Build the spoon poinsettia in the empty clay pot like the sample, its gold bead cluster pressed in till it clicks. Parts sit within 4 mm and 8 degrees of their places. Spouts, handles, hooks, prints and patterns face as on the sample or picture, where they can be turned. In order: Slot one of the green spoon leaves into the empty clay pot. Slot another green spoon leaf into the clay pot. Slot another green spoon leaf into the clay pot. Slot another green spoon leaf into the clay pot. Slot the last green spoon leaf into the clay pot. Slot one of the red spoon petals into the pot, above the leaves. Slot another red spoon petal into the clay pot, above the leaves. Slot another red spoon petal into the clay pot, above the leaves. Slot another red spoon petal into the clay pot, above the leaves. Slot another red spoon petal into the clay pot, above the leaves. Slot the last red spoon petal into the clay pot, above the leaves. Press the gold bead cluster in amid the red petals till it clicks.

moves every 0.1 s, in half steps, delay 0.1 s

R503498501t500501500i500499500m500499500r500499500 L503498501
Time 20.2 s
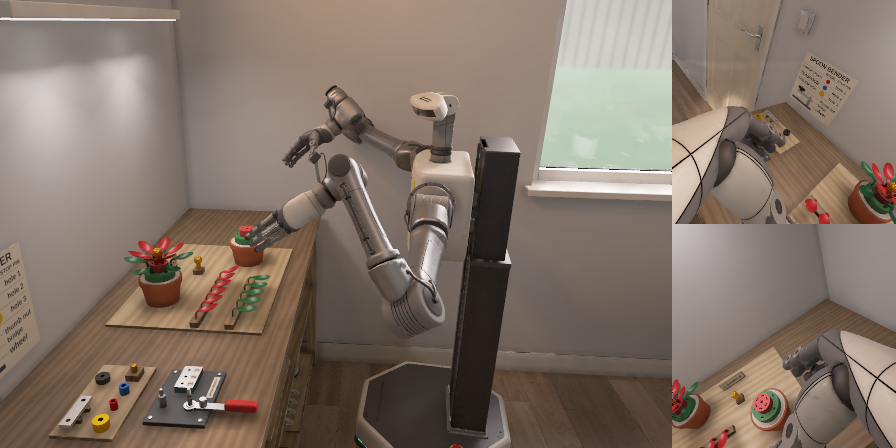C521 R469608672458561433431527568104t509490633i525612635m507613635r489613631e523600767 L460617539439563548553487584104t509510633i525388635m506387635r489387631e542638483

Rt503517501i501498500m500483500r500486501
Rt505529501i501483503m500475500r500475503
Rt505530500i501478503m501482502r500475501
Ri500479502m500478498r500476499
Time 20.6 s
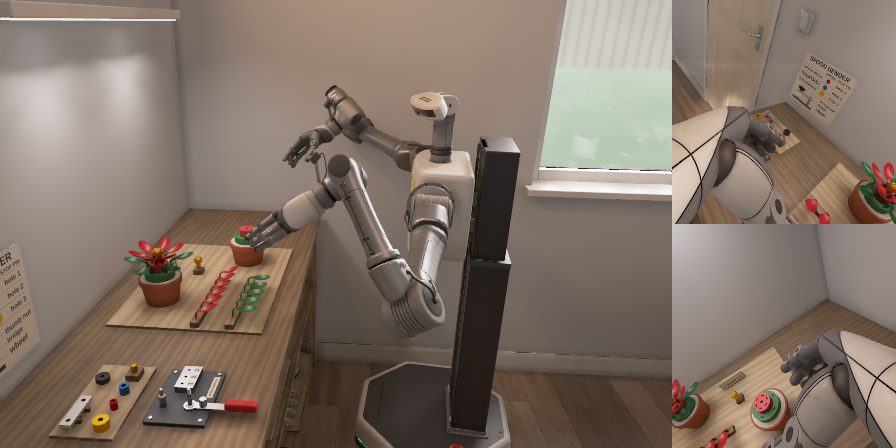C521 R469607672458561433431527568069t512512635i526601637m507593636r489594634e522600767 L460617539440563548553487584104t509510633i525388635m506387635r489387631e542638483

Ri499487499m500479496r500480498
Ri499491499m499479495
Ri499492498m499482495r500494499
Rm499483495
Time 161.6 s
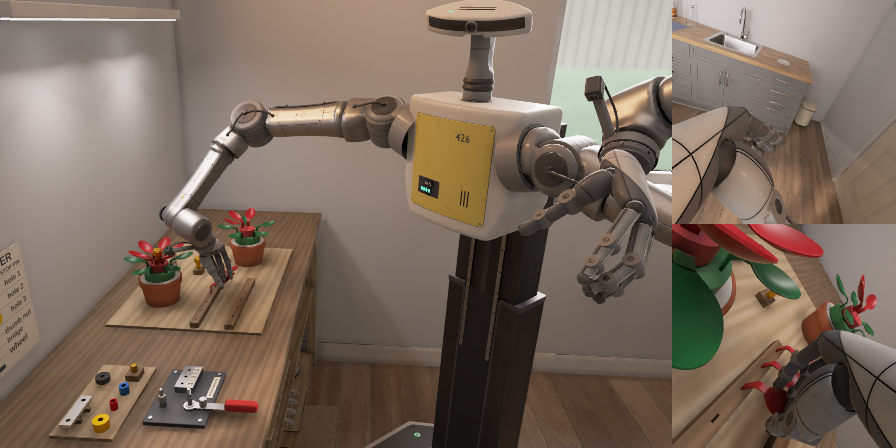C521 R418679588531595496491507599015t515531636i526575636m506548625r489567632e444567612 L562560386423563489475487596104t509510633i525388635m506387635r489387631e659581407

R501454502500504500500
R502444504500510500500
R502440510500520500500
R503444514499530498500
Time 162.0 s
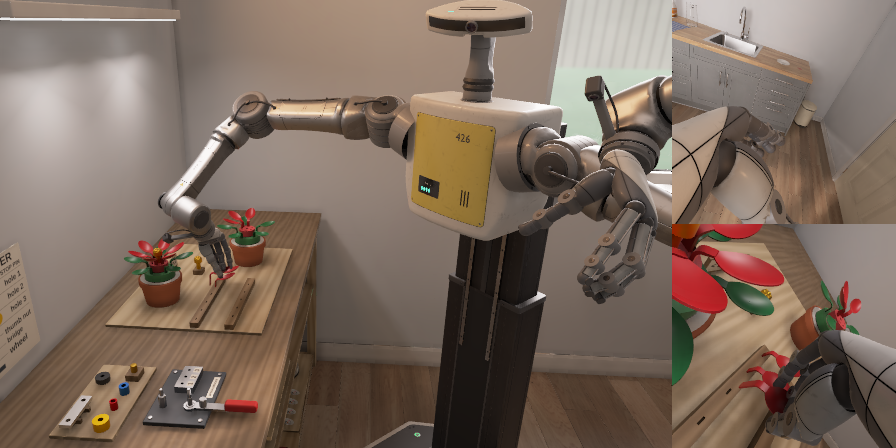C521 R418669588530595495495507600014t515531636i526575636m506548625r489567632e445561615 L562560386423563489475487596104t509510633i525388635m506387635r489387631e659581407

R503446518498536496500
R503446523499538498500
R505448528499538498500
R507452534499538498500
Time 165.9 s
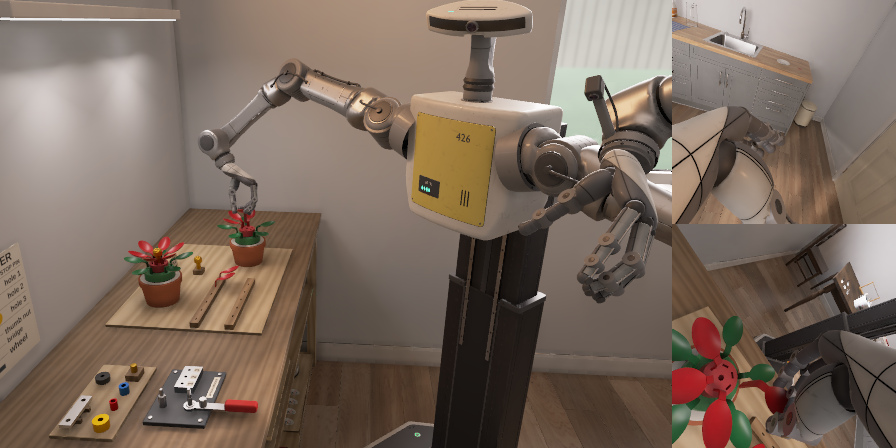C521 R426644642491593464599511505014t515531636i526575636m506548625r489567632e472542650 L562560386423563489475487596104t509510633i525388635m506387635r489387631e659581407

R503526501
R503520501
R502514499
R502506499
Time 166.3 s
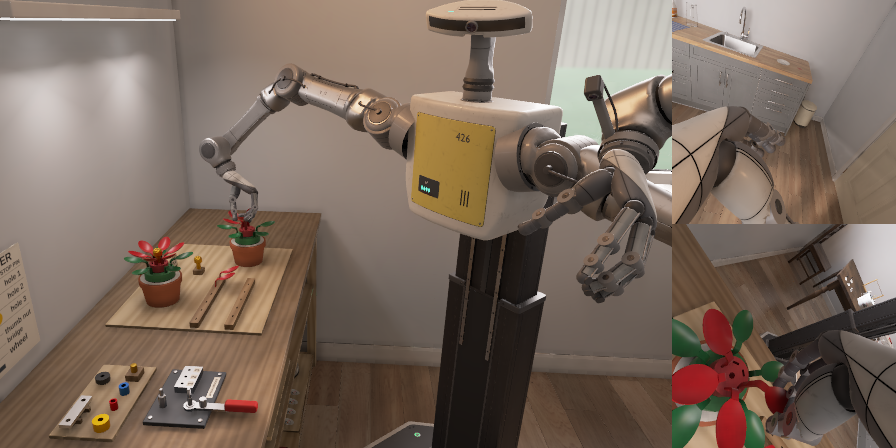C521 R425650643490593464599512505014t515531636i526575636m506548625r489567632e470546650 L562560386423563489475487596104t509510633i525388635m506387635r489387631e659581407

hold
hold
R504502498
R502508499e493504494
R503512501e490504491
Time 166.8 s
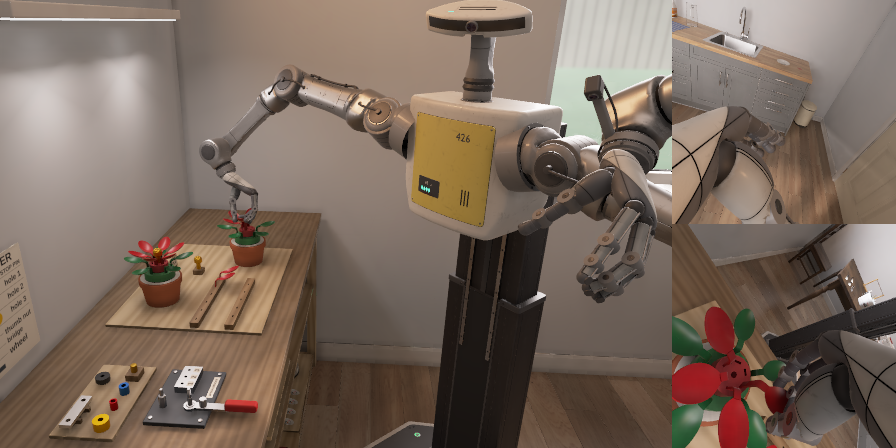C521 R425651642490593464599513505014t515531636i526575636m506548625r489567632e470546649 L562560386423563489475487596104t509510633i525388635m506387635r489387631e659581407

R503514501e493506494
R503512501
R503510501
hold
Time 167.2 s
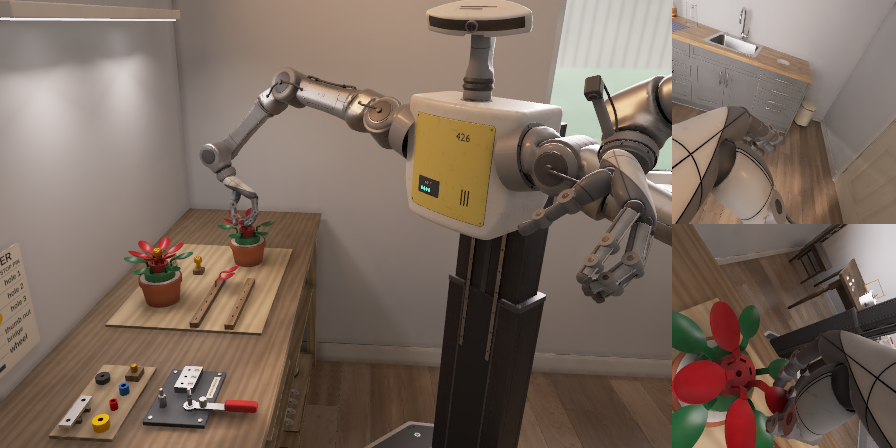C521 R425654642490593464599512505014t515531636i526575636m506548625r489567632e468548648 L562560386423563489475487596104t509510633i525388635m506387635r489387631e659581407

hold
hold
Rt500497500i500502500r500502500
Rt500498499
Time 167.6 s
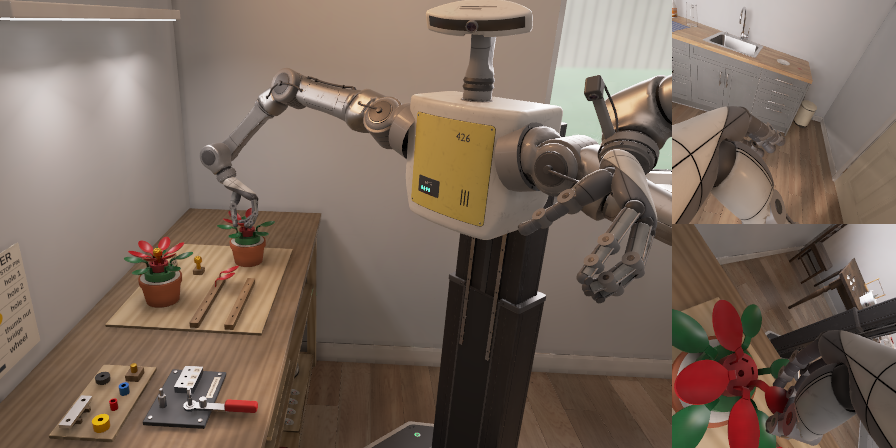C521 R425655643490593464599513505014t515531636i526575636m506548625r489567632e468548648 L562560386423563489475487596104t509510633i525388635m506387635r489387631e659581407

Ri500502500
Rt500497500
Rt499494500i500499500
Rt499494500i500499500
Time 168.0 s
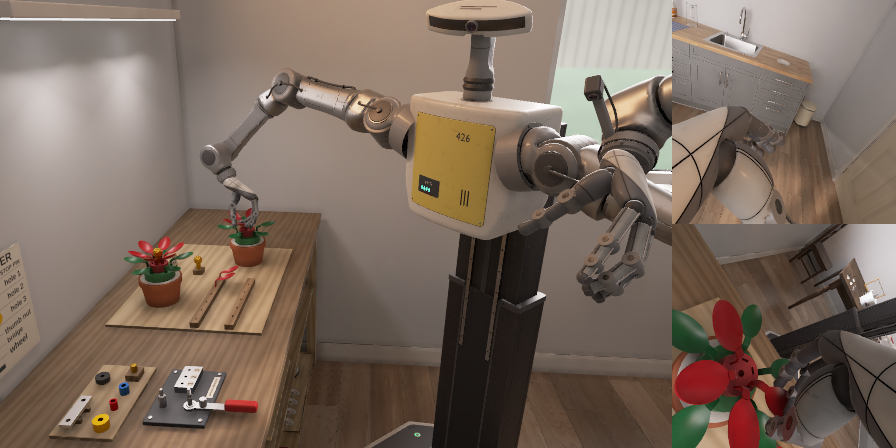C521 R425655643490593464599513505018t515529635i526578636m506548625r489569632e468548648 L562560386423563489475487596104t509510633i525388635m506387635r489387631e659581407

Rt499495500
Rt499496500
Rt500499500i499501500r500501500
Rt500501499
Rr500501500
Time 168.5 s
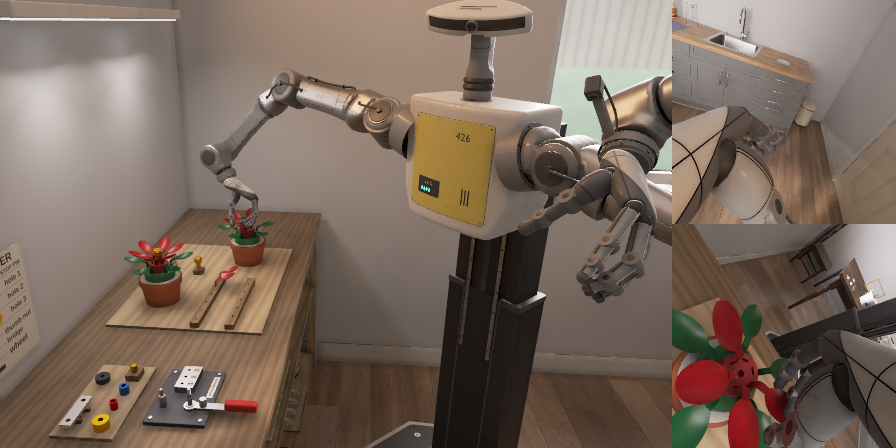C521 R425655643490593464599513505024t514522635i525578636m506548625r489570632e468548648 L562560386423563489475487596104t509510633i525388635m506387635r489387631e659581407

Rt500502499
R502496499t500502499i500500499r500500499
R502486499t500502500
R502474499
R502464499500496500500
R501462493500488500500
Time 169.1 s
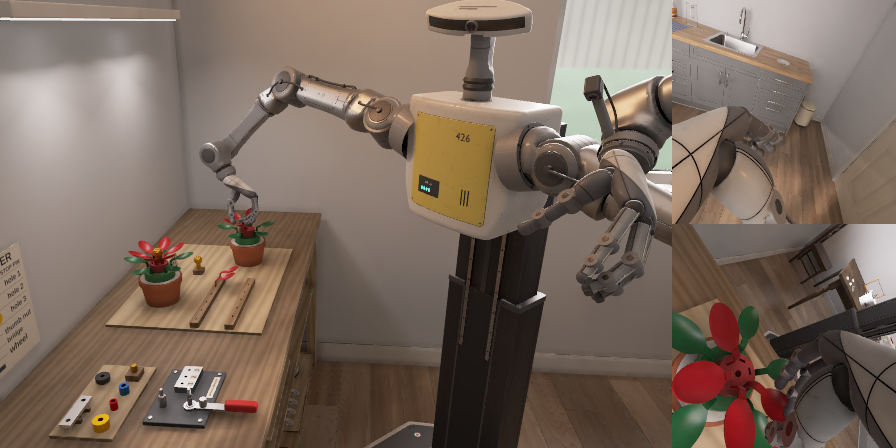C521 R425652642490593464599513505022t514525634i525578635m506548625r489570631e469547649 L562560386423563489475487596104t509510633i525388635m506387635r489387631e659581407

R499464481500478500500
R495470467500470500500
R493480457502466499500
R493488451502462499500
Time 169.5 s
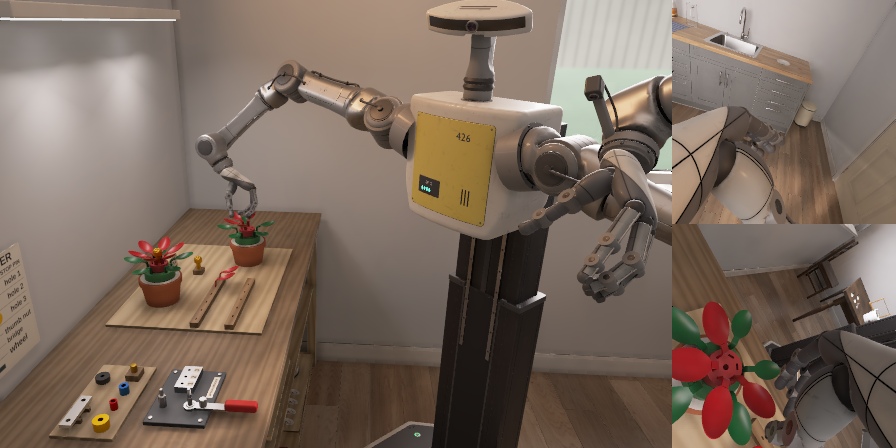C521 R425645639495593463597513519021t514525634i525578635m506548625r489570631e470543649 L562560386423563489475487596104t509510633i525388635m506387635r489387631e659581407

R492494449502460499500
R492496447502460499500
R493500447504462498500
R493504447502462499500
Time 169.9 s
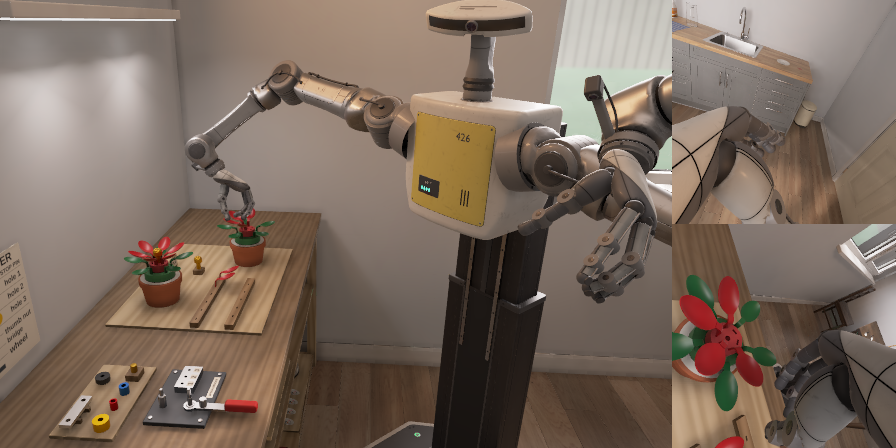C521 R423644628506593464588512547021t514525634i525578635m506548625r489570631e466544645 L562560386423563489475487596104t509510633i525388635m506387635r489387631e659581407

R494506448502462499500
R492510449503462501500
R492516449503462501500
R494520453503462501500
